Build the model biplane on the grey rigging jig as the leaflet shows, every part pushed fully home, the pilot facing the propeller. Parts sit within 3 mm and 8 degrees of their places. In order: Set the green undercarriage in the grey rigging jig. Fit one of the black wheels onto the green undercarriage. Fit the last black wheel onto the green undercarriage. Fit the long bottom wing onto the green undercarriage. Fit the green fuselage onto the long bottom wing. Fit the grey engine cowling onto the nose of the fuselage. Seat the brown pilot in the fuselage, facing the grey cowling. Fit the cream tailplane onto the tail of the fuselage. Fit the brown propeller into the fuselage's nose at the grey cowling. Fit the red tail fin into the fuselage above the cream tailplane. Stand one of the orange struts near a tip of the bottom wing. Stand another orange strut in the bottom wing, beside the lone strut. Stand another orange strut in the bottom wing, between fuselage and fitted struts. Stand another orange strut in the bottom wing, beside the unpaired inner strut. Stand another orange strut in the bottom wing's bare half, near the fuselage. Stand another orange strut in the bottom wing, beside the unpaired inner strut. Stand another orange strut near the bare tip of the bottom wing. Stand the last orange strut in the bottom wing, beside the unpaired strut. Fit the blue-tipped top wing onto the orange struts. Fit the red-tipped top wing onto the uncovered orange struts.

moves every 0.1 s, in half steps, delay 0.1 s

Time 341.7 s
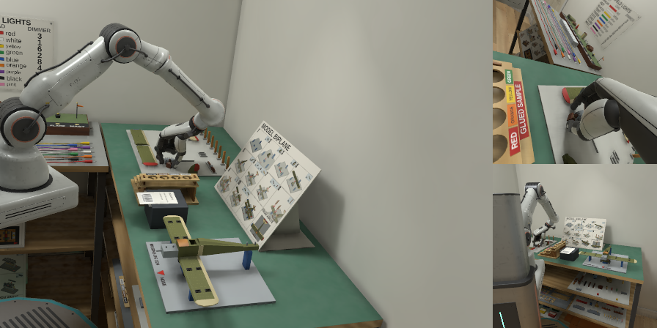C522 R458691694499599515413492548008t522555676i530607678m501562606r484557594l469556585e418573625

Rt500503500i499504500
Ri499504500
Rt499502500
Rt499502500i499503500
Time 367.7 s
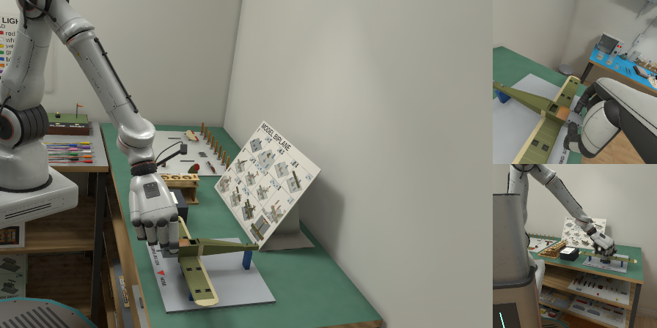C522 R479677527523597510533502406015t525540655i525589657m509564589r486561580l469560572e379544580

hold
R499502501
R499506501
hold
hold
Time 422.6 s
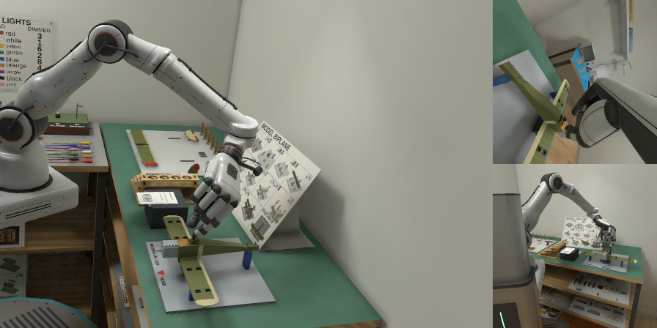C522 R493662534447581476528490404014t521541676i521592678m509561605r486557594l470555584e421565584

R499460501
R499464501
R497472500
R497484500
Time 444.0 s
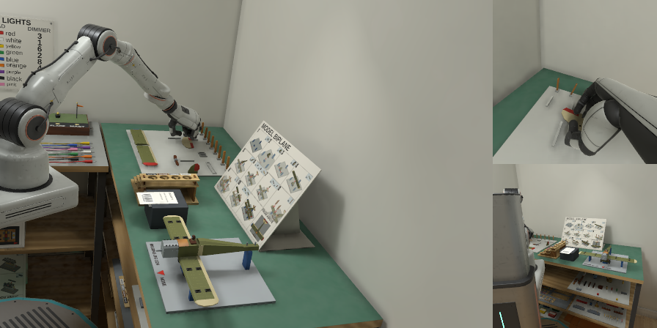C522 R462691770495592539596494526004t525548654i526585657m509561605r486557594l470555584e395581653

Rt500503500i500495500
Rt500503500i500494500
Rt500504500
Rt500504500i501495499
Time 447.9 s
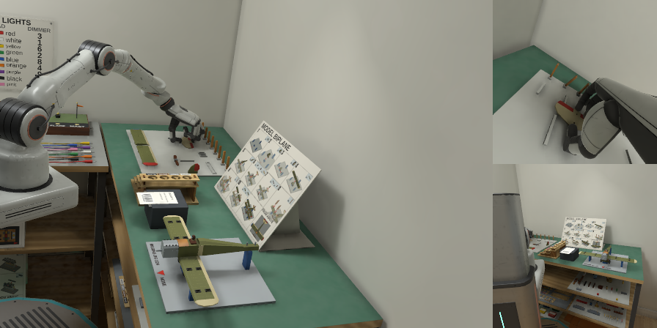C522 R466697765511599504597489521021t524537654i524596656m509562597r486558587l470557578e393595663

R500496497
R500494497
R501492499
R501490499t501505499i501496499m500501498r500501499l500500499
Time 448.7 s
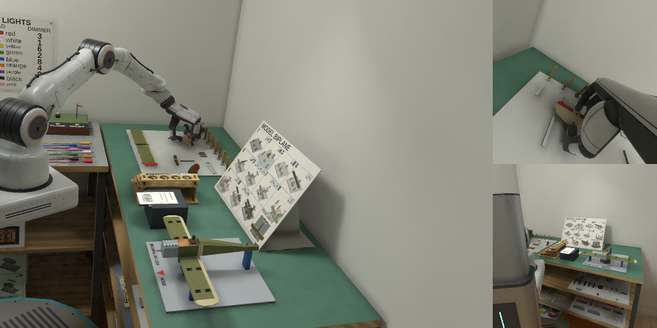C522 R466695765511599504597489521021t524537655i524595657m509563594r486559584l469558576e393594662

R500496497
Rt500509497i501492497m500501497r500501497l500501497
hold
hold
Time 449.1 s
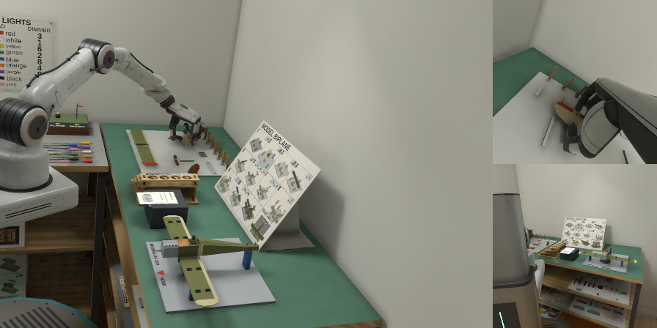C522 R466695765511599504597488521021t523537655i524595657m509564590r486560580l469559573e392594662

R501496482500498503500t501509497m500500499r499501499
R503496466500494508500
R503494458500494511500
R501494456500494511500
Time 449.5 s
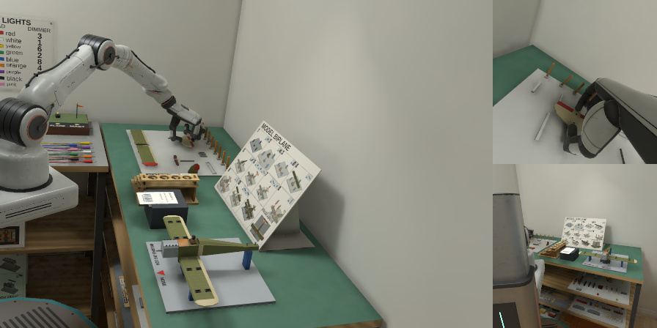C522 R466695760506600504597493524021t524537655i524595657m509564590r485561580l469559573e394588658

R503494455501494513500
R503494455500494514500
R501492453499494513500
R501494456500494511500
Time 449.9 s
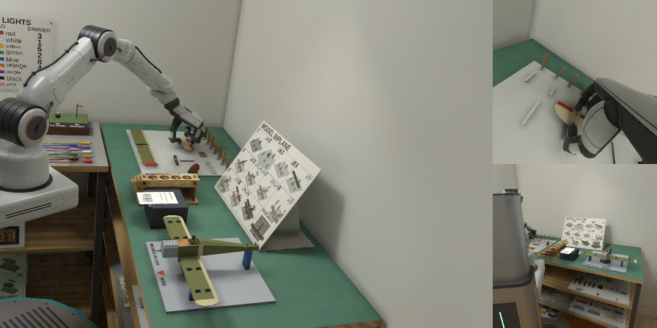C522 R466694750497600504596502528021t524537655i524595657m509564589r485561580l469559573e396580652

R503494460500494511500
R503496466499496510500
R501496479499498507500
hold
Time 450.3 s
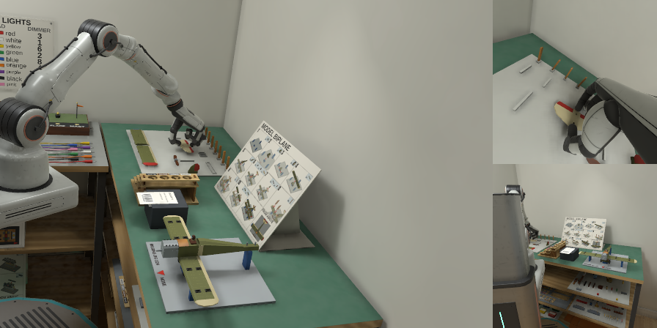C522 R466693744490599504595508531021t524537655i524595657m509564589r485561580l469559573e397576648

hold
hold
R499506499
R499516499499498501500
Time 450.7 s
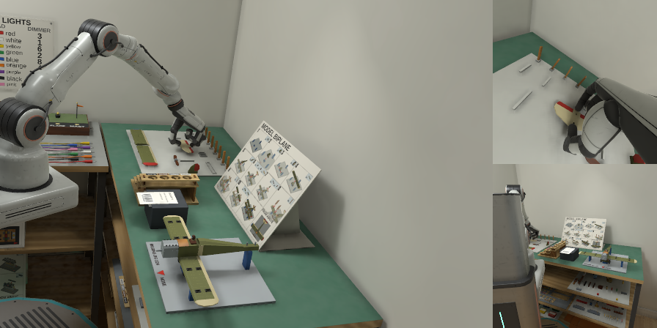C522 R466694744490599503595508531021t524537655i524595657m509564589r485561580l469559573e398577648

R500518497
R501514499499500501500t501507498i501494498
Rt500502499i500498499
Rt500499500i500501500
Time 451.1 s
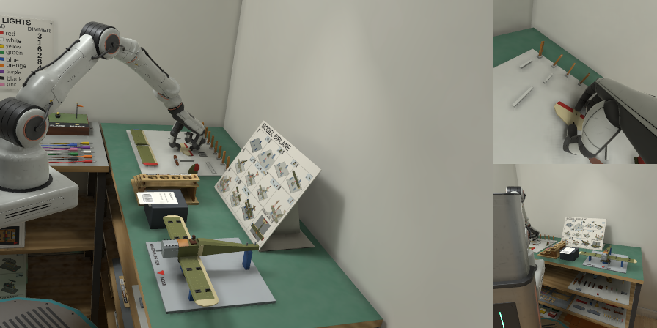C522 R466697744489599502594510532022t524537655i524595657m509564589r485561580l469559573e399579649

R500498497t500498500i500502500
Rt500497500i500503500
Ri500503500m500499505r500499502l501498503
Rm500499507l501497504
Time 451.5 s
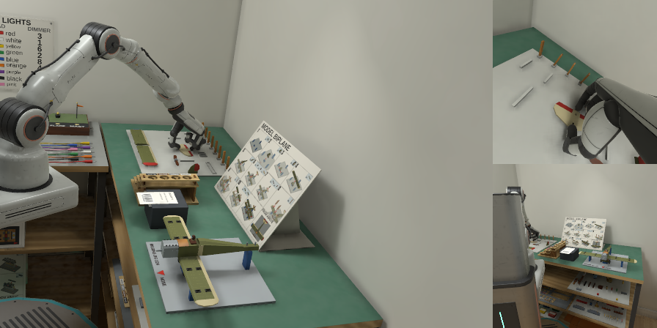C522 R466697744489599502594510532025t524534655i524598656m509563591r485560580l469559573e399579649

Rm500499507r500499502
Ri499501500r500499503l500500502
Rl501500502
Ri499501500r500499503l501500502
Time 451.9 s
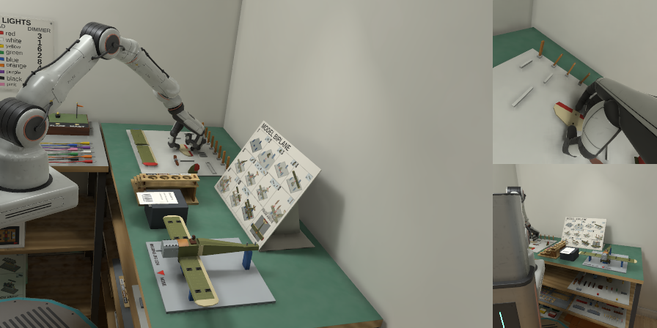C522 R466697744489599502594510532026t524534655i524599656m509562598r485559584l469557577e398579649

hold
hold
R499498499500498497500i500501501
R499498499499498496500
R497500497499498496500
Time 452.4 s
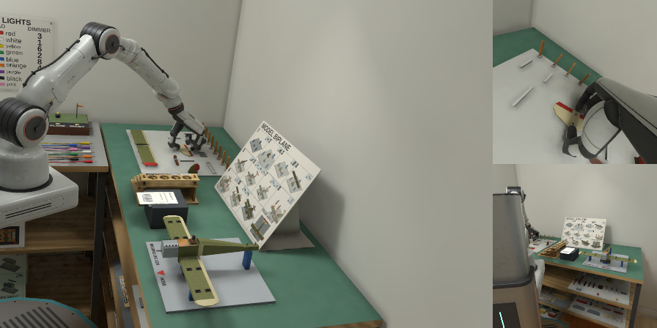C522 R466697744490600502594509533026t524534655i523600657m509562598r486558586l469557578e398579649

R499500499499500496500
R497500497499500496500
R497500497500498497500
R499500499501498496500
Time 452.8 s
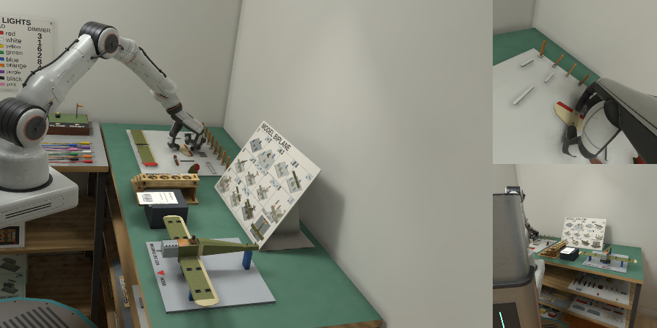C522 R466697744493600501594506533026t524534655i524600657m509562598r486558586l469557578e397578649

R499500499500500494500
R499498499499498496500i499500500
R499498499499498496500
hold
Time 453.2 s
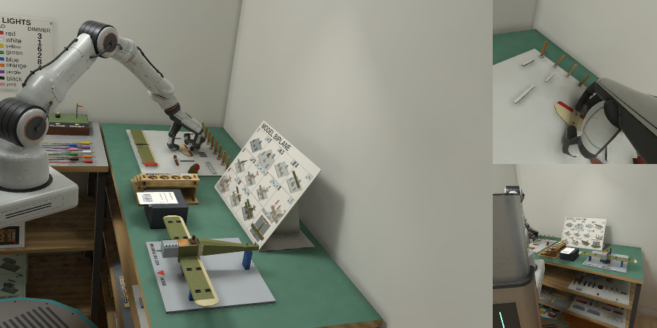C522 R466698744497600501594503534026t524534655i523600657m509562598r486558586l469557578e396578650

R497500497499500496500
R497502497499498496500
R499502499500498497500i500500499m500500501r500500502l501500501
R500502497
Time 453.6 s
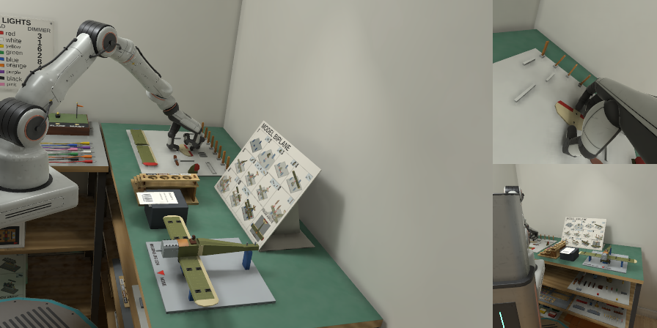C522 R466698744500600500594500535026t524534655i523600656m509562598r486558586l469557579e396578650

Rr500500501
hold
Ri500499501
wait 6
Ri500500501
hold
Rt500504499i500497500m500500507r500499506l501499505
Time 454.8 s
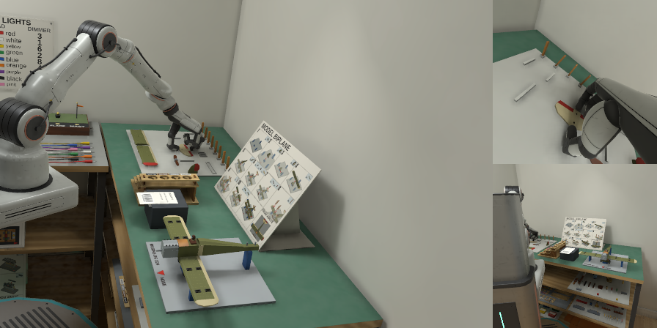C522 R466698744500600500594500535026t524534655i524599656m509562599r486558588l469557579e396578650

Rt501506499i501495500
Ri501495500m500500505
Rt500499500i500499500l500500501
Rt500501499i500498499m500500499r500500499
Rt500503499i500497499m500500496r500501497l500501497
Ri500496499m500499495r500500496
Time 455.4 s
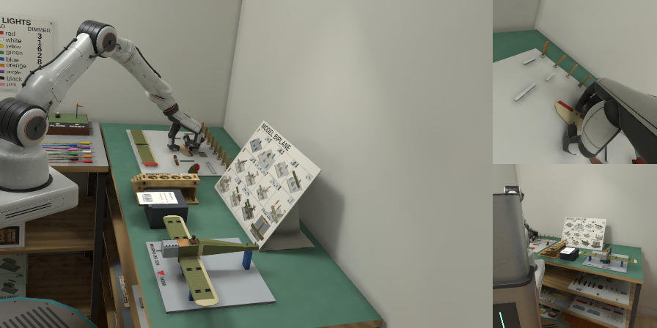C522 R466698744500600500594500535021t524537654i524596656m509562605r486557593l469555584e396578650

Rm500500495r500500496l501501496
Rm500500496r500501496l501500497
Rl501500497
Rm500500498r500501498
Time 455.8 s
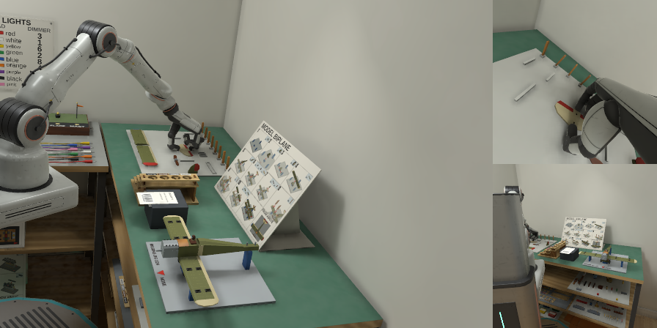C522 R466698744500600500594500535021t524537654i524596656m509562598r486558588l470557579e396578650

R499502499501500499500
R499502496506500500500
R499502496510500501500
R500502494513500501500
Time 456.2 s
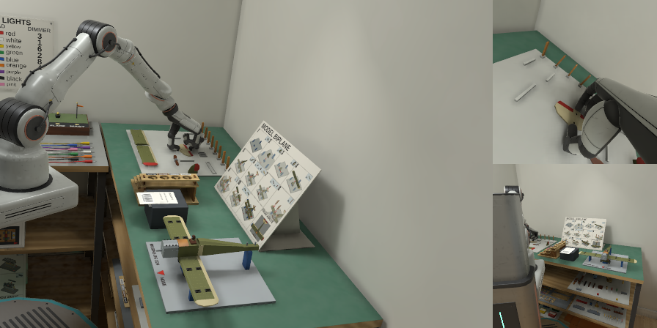C522 R466698744500600503594499535021t524537654i524596656m509562597r486558586l470557578e396577649

R499502496514500500500t501505499i501496499m500500499r500501498l500501499
R499502496514500500500i501495499m500501498l500501498
R500504494513500501500t501506499m500501497r499501497l500501498
Ri501493498m500501497r499501497l500501498
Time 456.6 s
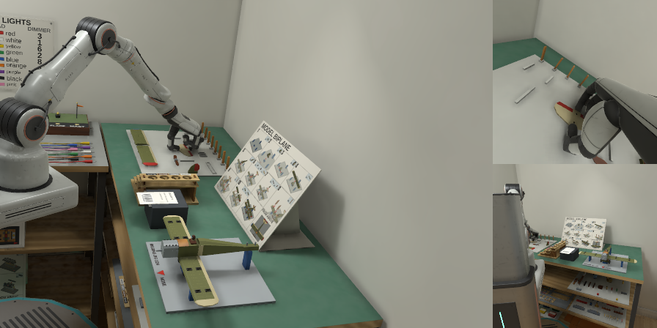C522 R466698744500599513594496535021t524537654i524596656m509563595r486559585l469558577e396574646

R500502497503502500500t500507498m500500497r500501497l500501498
Ri501492497m500500497r500501497l500501498
hold
Rm500501498r500501498l501500498
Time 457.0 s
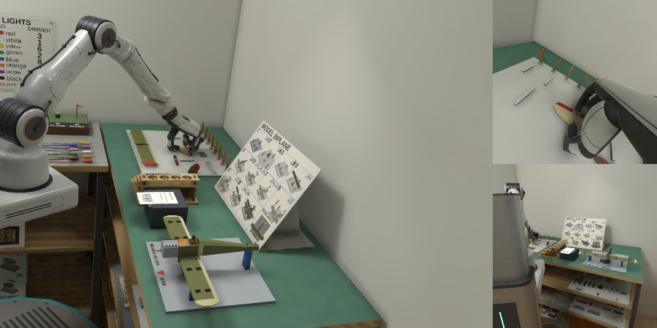C522 R466698744500599515594495534021t524537654i524596657m509563591r486560581l469559574e396574646

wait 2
R500496497
R500492497
R501484496
R503478492
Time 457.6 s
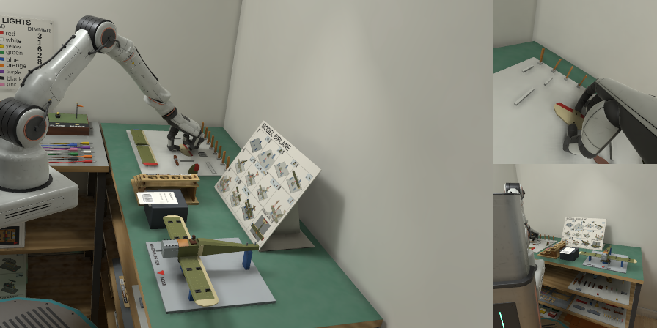C522 R466697744500599515594495534022t524537654i524596657m509564590r486561580l469559572e396573646

R510482476503500500500
R514490460503500503500
R516496453504500504500
R517494455506500503500
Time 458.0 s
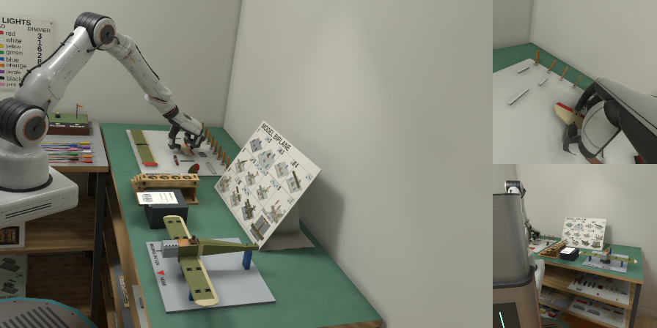C522 R468694738499599516594496534022t524537654i524596656m509564590r486561580l469559572e397569641

R516496456504500504500
R513494462
R507496476501500501500
hold
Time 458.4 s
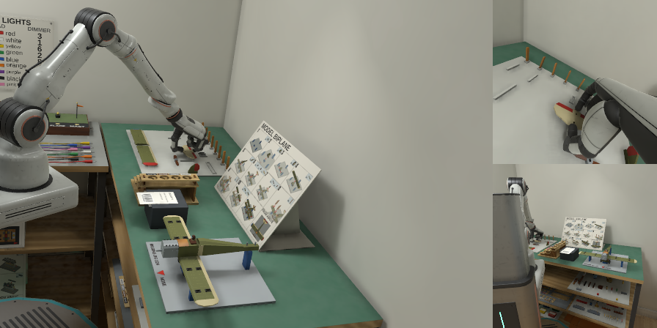C522 R471694730497598519594497534022t524537654i524596656m509564590r486561580l469559572e398566636

hold
R499500499
hold
R500498497t501507498i501493497m500500499r499501499
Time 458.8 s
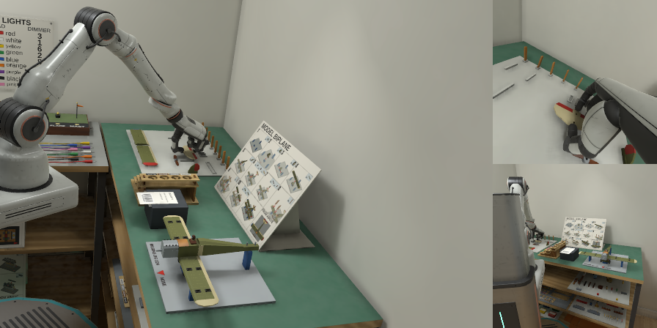C522 R471694730497598519594497534022t524537654i524596656m509564590r486561580l469559572e398566637

R503498492t501505499i501494498l500501500
R506498486501498501500t501504499i501495498
R507498482503498503500
R509498480t500503499i500497499m500500501r500500501l501499501
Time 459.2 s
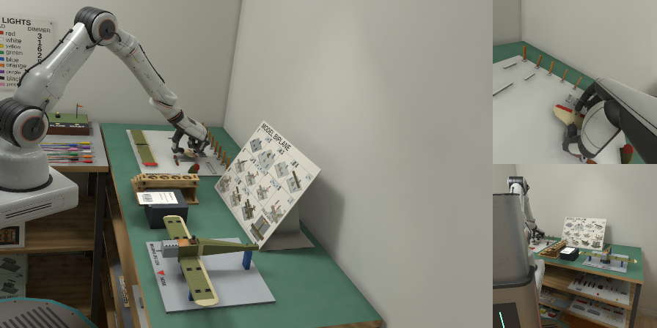C522 R472694727496598520594497535022t525537655i524595656m509564589r485561579l469560572e398566635

R507498482501500501500m500499502r500499502l501499502
R506496483501500501500m500499503r500499503l501499502
R507496482503500503500m500499503l501499502
R507498482t500502499m500500503r500499502l501499502
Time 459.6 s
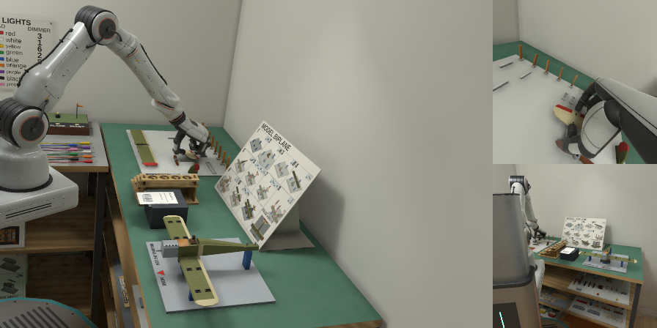C522 R474693724494598521594498535021t524537655i524595656m509563592r486560582l469558575e399565633

R507498482500498503500m500500503r500499502l501499502
R506498483500498503500
R507498482501500501500r500500501
R507498482501500501500m500499501r500500501l501500501
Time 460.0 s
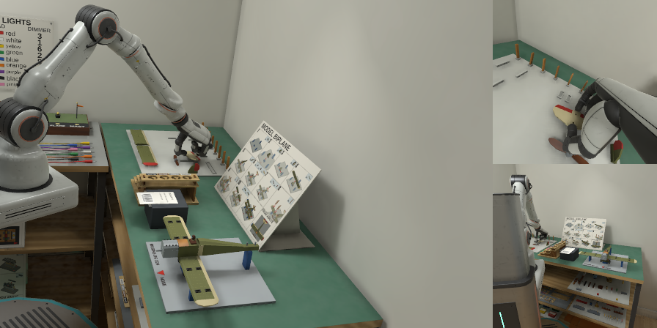C522 R475693720492597522593499535021t524537655i524595656m509563595r486559584l469557577e400564631

R507496482
R507498482503500503500m500500501
R506498483
R506498486501498501500
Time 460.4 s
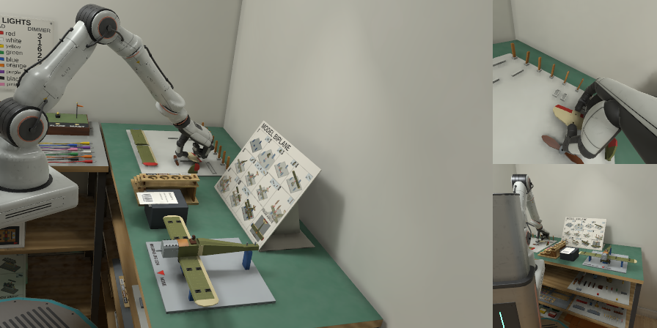C522 R477693717491597523593500536021t524537655i524595656m509562596r486559585l470557577e401563629

R501498490
hold
R500498497
hold
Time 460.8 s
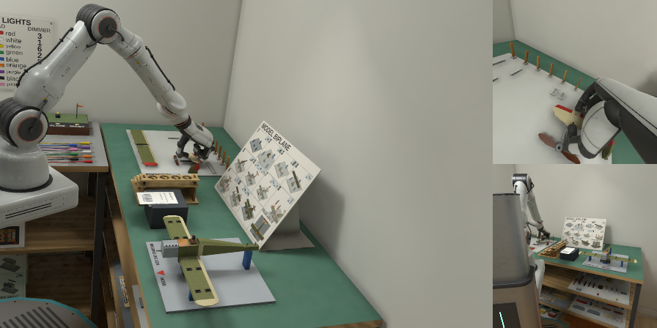C522 R477693716490597523593500536021t524537655i524595656m509562596r486559585l470557577e402563628

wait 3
R499498499
hold
R499500499
hold
R499498499
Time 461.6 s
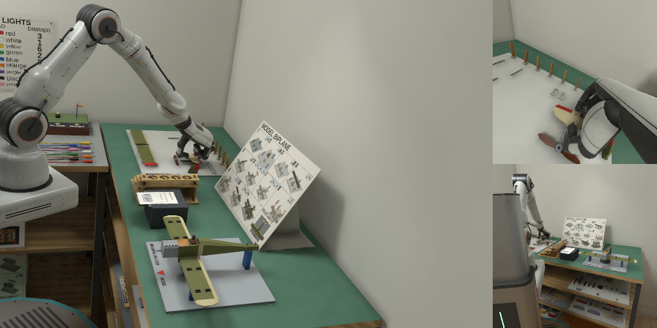C522 R477693716490597523593501536021t524537655i524595656m509562596r486559585l470557577e402563628

hold
R494498508
R486498525
R479498541499502499500
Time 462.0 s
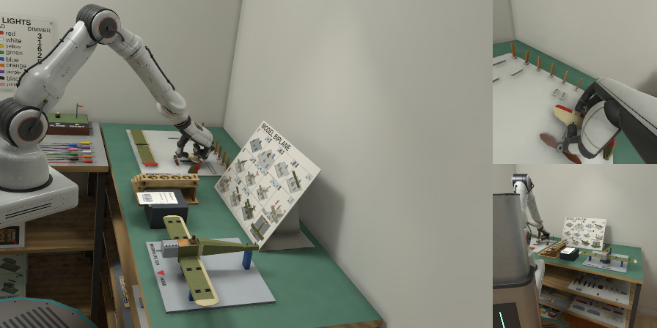C522 R476693719490597523593501536021t524537655i524595656m509562596r486559585l470557577e401564630

R477498548
R477496551499502499500
R476498549
R477496551
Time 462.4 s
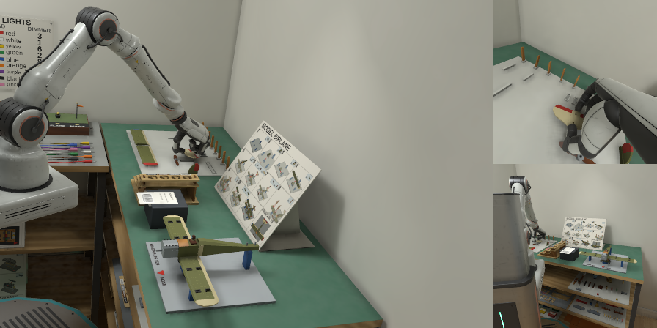C522 R471693730491597522594500535021t524537655i524595656m509562596r486559585l470557577e399566635

R477498551499502499500
R480502542
R484514530
R493520513
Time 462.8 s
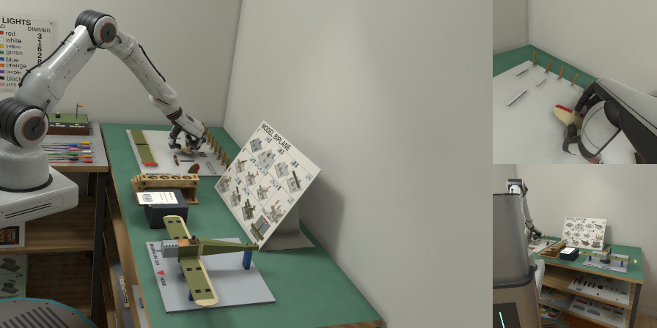C522 R467695739492597521594500534021t524537655i524595656m509562596r486559585l470557577e398570641

R499520504
R501512499t499501500i500499500
R500504497t500501500i500500501
Rt500499500i500501500
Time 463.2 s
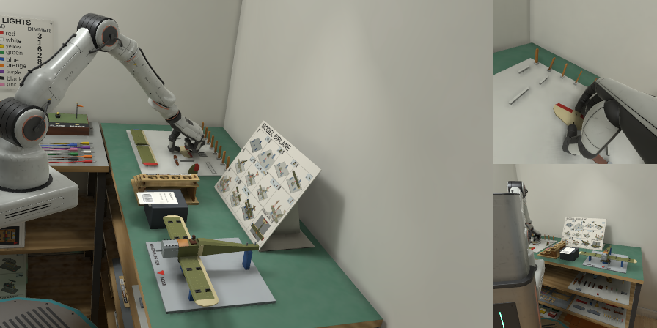C522 R467698740492597522594500534021t524536655i524595656m509562596r486559585l470557577e398571642

Rt500498500i500502500
Rt500497500i500503500
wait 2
Rt499498500i499502500
Rt499497501
hold
Rt500498501
